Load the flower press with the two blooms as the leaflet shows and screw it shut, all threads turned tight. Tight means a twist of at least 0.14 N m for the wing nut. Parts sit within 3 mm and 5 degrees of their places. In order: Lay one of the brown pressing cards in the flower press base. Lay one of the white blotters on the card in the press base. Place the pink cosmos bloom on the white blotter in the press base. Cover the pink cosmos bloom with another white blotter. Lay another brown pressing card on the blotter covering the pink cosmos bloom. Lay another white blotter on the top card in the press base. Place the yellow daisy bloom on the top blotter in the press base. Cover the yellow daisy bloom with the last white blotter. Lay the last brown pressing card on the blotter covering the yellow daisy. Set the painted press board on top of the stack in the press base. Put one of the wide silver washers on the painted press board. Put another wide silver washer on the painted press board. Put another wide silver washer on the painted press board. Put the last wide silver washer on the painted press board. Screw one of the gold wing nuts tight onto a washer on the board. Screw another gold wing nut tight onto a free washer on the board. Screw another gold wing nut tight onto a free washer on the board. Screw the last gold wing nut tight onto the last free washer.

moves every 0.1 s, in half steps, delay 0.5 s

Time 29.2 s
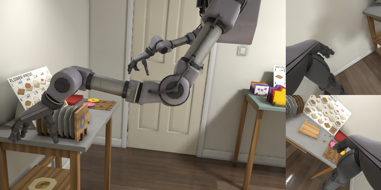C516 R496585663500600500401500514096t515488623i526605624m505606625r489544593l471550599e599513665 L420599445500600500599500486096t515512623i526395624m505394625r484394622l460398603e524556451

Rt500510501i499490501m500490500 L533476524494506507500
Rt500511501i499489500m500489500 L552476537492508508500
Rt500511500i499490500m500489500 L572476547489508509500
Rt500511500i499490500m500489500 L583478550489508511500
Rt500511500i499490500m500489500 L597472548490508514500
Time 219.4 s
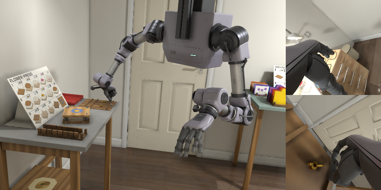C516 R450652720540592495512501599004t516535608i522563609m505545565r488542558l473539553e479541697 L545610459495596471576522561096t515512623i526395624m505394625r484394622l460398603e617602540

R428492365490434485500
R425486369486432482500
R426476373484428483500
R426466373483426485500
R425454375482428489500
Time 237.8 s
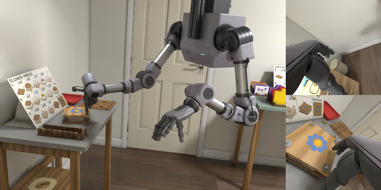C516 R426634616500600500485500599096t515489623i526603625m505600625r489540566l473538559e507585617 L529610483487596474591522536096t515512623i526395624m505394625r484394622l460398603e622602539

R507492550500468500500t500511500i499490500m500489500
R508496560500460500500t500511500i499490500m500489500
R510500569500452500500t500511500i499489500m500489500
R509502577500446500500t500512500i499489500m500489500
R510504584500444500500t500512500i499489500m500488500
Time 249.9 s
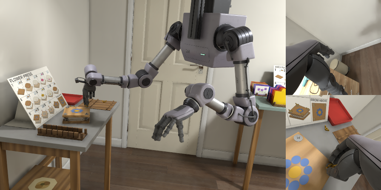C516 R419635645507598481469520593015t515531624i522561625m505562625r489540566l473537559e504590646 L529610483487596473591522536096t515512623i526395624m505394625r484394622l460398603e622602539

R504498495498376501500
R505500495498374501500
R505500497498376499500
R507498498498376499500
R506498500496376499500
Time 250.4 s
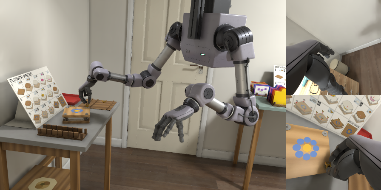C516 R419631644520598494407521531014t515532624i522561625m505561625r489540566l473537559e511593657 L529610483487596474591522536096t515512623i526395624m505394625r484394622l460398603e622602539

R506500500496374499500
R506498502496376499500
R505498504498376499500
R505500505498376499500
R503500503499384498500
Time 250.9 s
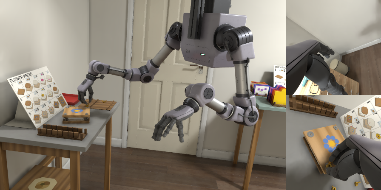C516 R421631644514598516432521430014t515532624i522561625m505562626r489540566l473537559e508588671 L529610483487596474591522536096t515512623i526395624m505394625r484394622l460398603e622602539

R502498501499422498500
R502498499501468498500
hold
R502500501
R498502499500502500500
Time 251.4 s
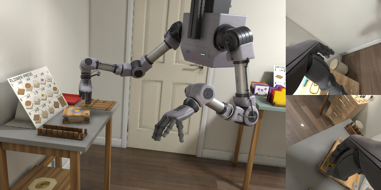C516 R421631645493598519531520407014t515532624i522561625m505562626r489540566l473537559e494580665 L529610483487596473591522536096t515512623i526395624m505394625r484394622l460398603e622602539

R499512498500512500500
R501524498500526500500
R501524498500558500500
R499514498500588500500
R497506497500610500500
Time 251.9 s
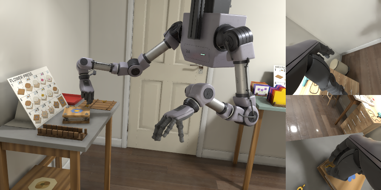C516 R421631645490598517552520417014t515532624i522561625m505562626r489540566l473537559e490576659 L529610483487596474591522536096t515512623i526395624m505394625r484394622l460398603e622602539

R497504497500622500500
R495502496499626502500t500501500
R494500498499624502500m500499499
R494500500499626502500m500498499
R492500500499626502500
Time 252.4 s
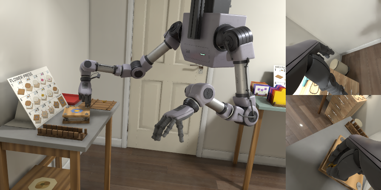C516 R421635645499598520508520402015t515532624i522561625m505562626r489540566l473537559e494580664 L529610483487596474591522536096t515512623i526395624m505394625r484394622l460398603e622602539

R493500502502626501500
R493500504502624501500m500497499
R494500507502626501500
R496500507502626501500
R500500508502624501500
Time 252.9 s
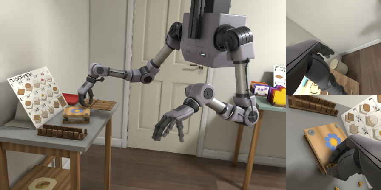C516 R420635644518598510416520449015t515532624i522561625m505563625r489540566l473537559e509589671 L529610483487596474591522536096t515512623i526395624m505394625r484394622l460398603e622602539

R500500508502620501500
R500500506502610501500
R501498504502584499500
R502490501501516498500
R499482498500448500500
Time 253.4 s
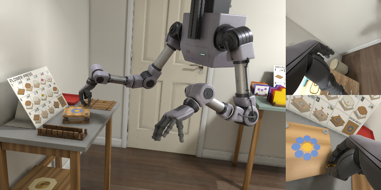C516 R419635644517598489417521552014t515532625i522561625m505562625r489540566l473537559e511594656 L529610483487596473591522536096t515512623i526395624m505394625r484394622l460398603e622602539

R499480496500400500500
R502484494500380500500
R502490492498376499500m500501501
R502496494498374499500
R504498495498372501500
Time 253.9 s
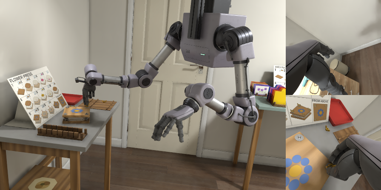C516 R419634645508598481461520590014t515532624i522561625m505561625r489540566l473537559e505590646 L529610483487596473591522536096t515512623i526395624m505394625r484394622l460398603e622602539

R505500495498374501500
R507500496498372501500
R507498498498374499500
R504498499498374499500
R504498501496376499500
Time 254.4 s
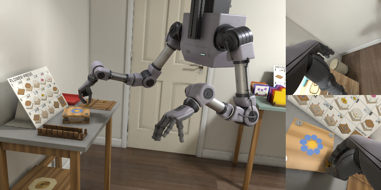C516 R419631644521598499403521510014t515533624i522561625m505561625r489540566l473537559e511593660 L529610483487596474591522536096t515512623i526395624m505394625r484394622l460398603e622602539

R506498502496376499500
R505498504498376499500
R505500504499376498500
R505500504499382498500
R502498501499422498500
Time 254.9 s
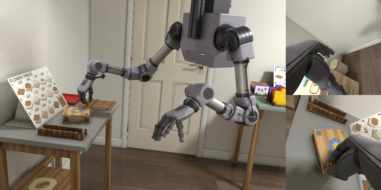C516 R421631644510598518450521416014t515533624i522561625m505561626r489540566l473537559e506587672 L529610483487596474591522536096t515512623i526395624m505394625r484394622l460398603e622602539

hold
R502500501501494498500
R502500501
hold
R500502500500504500500
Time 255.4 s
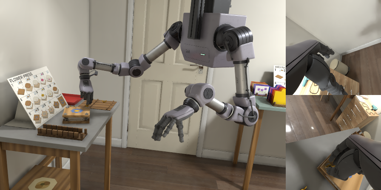C516 R421631645490598517549520415014t515533624i522561625m505561626r489540566l473537559e491578662 L529610483487596473591522536096t515512623i526395624m505394625r484394622l460398603e622602539

R498512499500512500500
R499524498500526500500
R497522495500558500500
R497514495501590502500
R497506497501612502500
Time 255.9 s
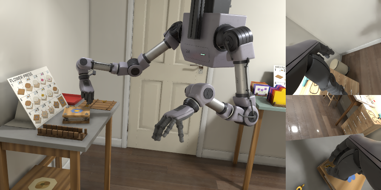C516 R421631645490598517554520418014t515533624i522561625m505561626r489540566l473537559e489576659 L529610483487596474591522536096t515512623i526395624m505394625r484394622l460398603e622602539

R497502497500620500500
R495500496498624499500
R494500498499624502500t501500500m500499499
R494502500499626502500
R494502500499624502500
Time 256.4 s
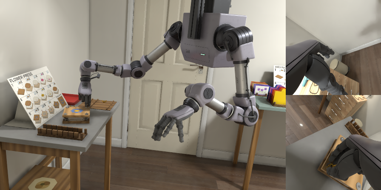C516 R421635644498598521508521403014t515532624i522561625m505562626r489540566l473537559e494580664 L529610483487596474591522536096t515512623i526395624m505394625r484394622l460398603e622602539

R493500502499628502500
R495500505501626502500
R495500505502628501500
R496500505502624501500
R498500508502626501500t500502499
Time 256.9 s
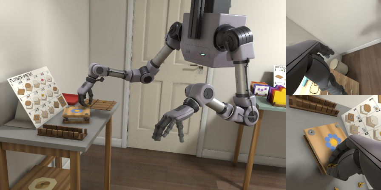C516 R420635644518598510417521448015t515532625i522561625m505562625r489540566l473537559e508589670 L529610483487596474591522536096t515512623i526395624m505394625r484394622l460398603e622602539

R500500508502624499500m500498499
R500500506502612499500
R501498504502586499500t501502500m500498500
R502490501502518501500t501504499i500499500m500499500
R499480498502448501500t501508498i500497499m500497499r500500498l500501499
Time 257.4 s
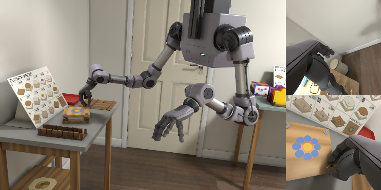C516 R419635644517598488417520552016t515531625i522561625m505562625r489540566l473537559e511594657 L529610483487596473591522536096t515512623i526395624m505394625r484394622l460398603e622602539

R501480496502402499500t501510497i500496499m500496498r500500497l500500497
R500484494501382498500t500498501i500501501m500501501r500500501l500500501
R502490492500374500500m500502501r500500502
R502494494499374502500i500503501r500500502l500500502
R505500495498376499500
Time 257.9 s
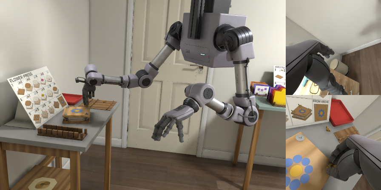C516 R418634644508598481460520589013t515533624i522561625m505561625r489540566l473537559e505590646 L529610483487596473591522536096t515512623i526395624m505394625r484394622l460398603e622602539

R505500495498376499500
R505498495498374499500t500499500
R507498498498376499500
R506500500498376499500
R506500502498372499500
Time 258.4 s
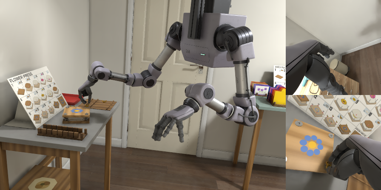C516 R419631644520598499403520511013t515533624i522561626m505561625r489540566l473537560e511593660 L529610483487596474591522536096t515512623i526395624m505394625r484394622l460398603e622602539

R505498504499376498500
R505498504499376498500
R505500504499376498500
R505500504499382498500
R504498501499426498500
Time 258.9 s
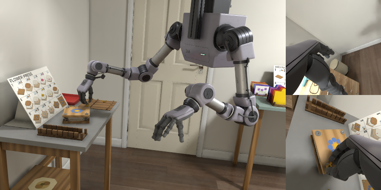C516 R421631644510598518448521417014t515532624i522562626m505561625r489540566l473538560e506587672 L529610483487596474591522536096t515512623i526395624m505394625r484394622l460398603e622602539

R502498501501468498500
hold
hold
R501512498501512498500
R501524498501528498500
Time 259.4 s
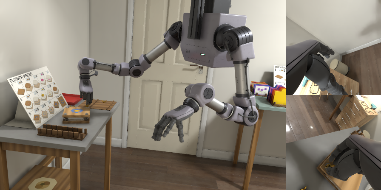C516 R421631645490598517547520414014t515532624i522562626m505561625r489540566l473538560e492578662 L529610483487596473591522536096t515512623i526395624m505394625r484394622l460398603e622602539

R501526498501560498500
R499514498500588500500
R497506497500610500500
R497504497500620500500
R495502496499626502500
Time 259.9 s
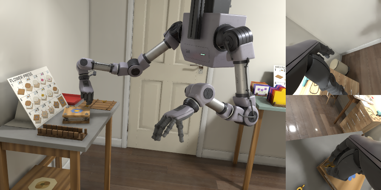C516 R421633645491598518548520415014t515532624i522562626m505561625r489540566l473538560e490577659 L529610483487596474591522536096t515512623i526395624m505394625r484394622l460398603e622602539

R494502498501626502500
R494500500501624502500t500501500
R494500500499624502500
R493500502501626502500t501502500
R495502505502626501500m500498500
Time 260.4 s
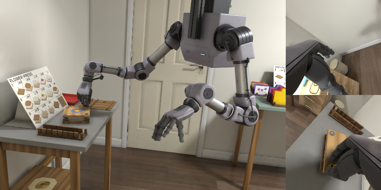C516 R421635644506598520477521405015t515532624i522562626m505562625r489540566l473538560e500584668 L529610483487596474591522536096t515512623i526395624m505394625r484394622l460398603e622602539

R495500505502626501500
R496500507502624501500
R500502508502624499500
R500502506502622499500
R500500506502608499500
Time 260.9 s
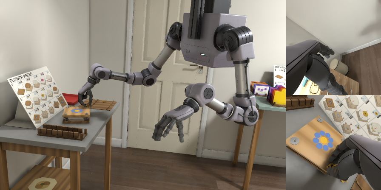C516 R420635644520598504404521479015t515532625i522562626m505562625r489540566l473538560e512592666 L529610483487596474591522536096t515512623i526395624m505394625r484394622l460398603e622602539

R503498505502586501500t500501499
R502490501502518501500
R499482498502446499500m500499499
R499480496501400498500
R500484494498380499500
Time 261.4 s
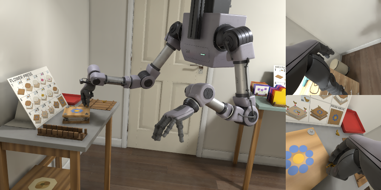C516 R419635644513598484439521576014t515532625i522562626m505561626r489540566l473538560e508592650 L529610483487596473591522536096t515512623i526395624m505394625r484394622l460398603e622602539

R502490492498376499500t500499501m500501501
R502496494498372501500
R504498495498374501500
R505500495498374499500
R507498496498372499500
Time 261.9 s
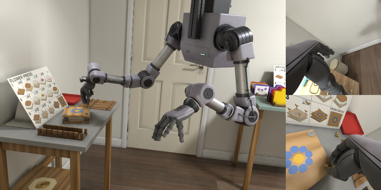C516 R419632644515598487430520569013t515533624i522562626m505560625r489540566l473538560e508592650 L529610483487596474591522536096t515512623i526395624m505394625r484394622l460398603e622602539

R507500498496376499500
R506500500496374499500
R506498500496374499500
R506498502496376499500
R505498504496374499500
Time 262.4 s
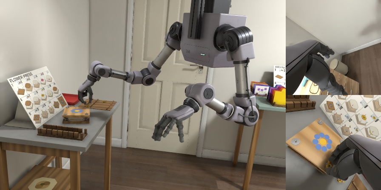C516 R420631644520598508408521467015t515532625i522562626m505561626r489540566l473538560e511591667 L529610483487596474591522536096t515512623i526395624m505394625r484394622l460398603e622602539

R503498503499376498500
R503498503499384498500
R504498501499424498500
R502498501499470498500
R502500501
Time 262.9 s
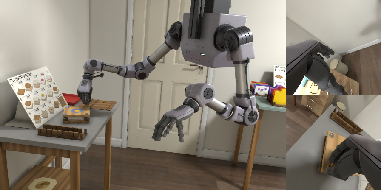C516 R421631645502598521491521403015t515532625i522562626m505561626r489540566l473538560e500583670 L529610483487596474591522536096t515512623i526395624m505394625r484394622l460398603e622602539

hold
R501502498500502500500
R500514500502512501500
R500526500501526502500
R499524498501558502500
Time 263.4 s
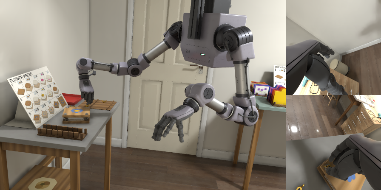C516 R421631645490598517553520418014t515532625i522562626m505561626r489540566l473538560e489576659 L529610483487596473591522536096t515512623i526395624m505394625r484394622l460398603e622602539

R497512495499588502500
R497504495500610500500
R495502496500622500500m500500499
R495502496499624502500t500501499
R494502498499626502500m500499499
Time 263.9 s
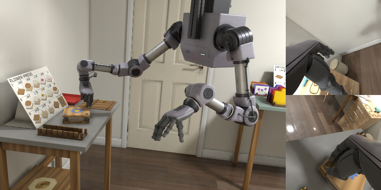C516 R421634645491598519542520411014t515532625i522562626m505561626r489540566l473538560e490577659 L529610483487596474591522536096t515512623i526395624m505394625r484394622l460398603e622602539

R494500500499624502500
R492500500499626502500t500501500
R493500502499624502500m500498500
R495500505501624502500
R494500507502624501500t501502500
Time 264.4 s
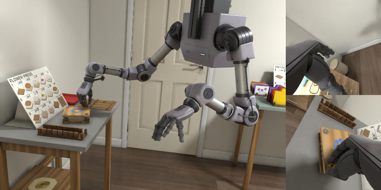C516 R421635644511598518447521418016t515532625i522562626m505562625r489540566l473538560e503586670 L529610483487596474591522536096t515512623i526395624m505394625r484394622l460398603e622602539

R496502505502624501500t501501500m500498499
R498502508502624501500m500498499
R500500506502624501500
R501500504502610501500
R501498504501586498500
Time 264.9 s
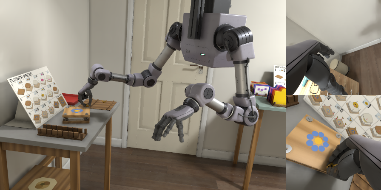C516 R419635644520598500402520501015t514532624i522562626m505562626r489540566l473538560e512593663 L529610483487596474591522536096t515512623i526395624m505394625r484394622l460398603e622602539

R502490501501518498500
R499482498501448498500
R501482496501402498500
R500484494500384500500m500501501
R502490492500378500500
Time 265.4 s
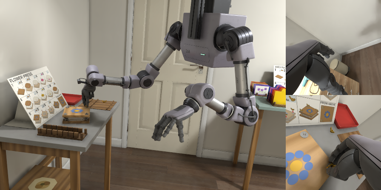C516 R418635645509598483454519586015t515532625i522562626m505561625r489540566l473538560e507591647 L529610483487596473591522536096t515512623i526395624m505394625r484394622l460398603e622602539

R502496494500376500500
R504500495498374499500t500499500
R505500495498376499500
R507498496498374499500
R507500498498376499500
